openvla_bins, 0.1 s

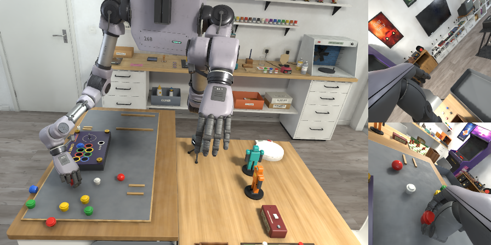R -472 253 1141, -7 87 48, 74 37 -56, 23, tips 15 29 124, 22 68 125, 5 66 125, -11 40 63, -27 38 56. L 54 38 684, -7 87 48, 20 -46 86, 96, tips 15 12 123, 26 -105 124, 5 -106 125, -16 -106 122, -40 -102 103. Base. Camera 1723, 7 -87 -48

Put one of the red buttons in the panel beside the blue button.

128 113 132 128 128 128 22 128 128 128 128 128 128 128 128 128 128 128 128 128 128 128 128 128 128 128 128 128 255 128 128 128 128 128 128 128 128 128 128 128 128 128 128 128 128 128 128
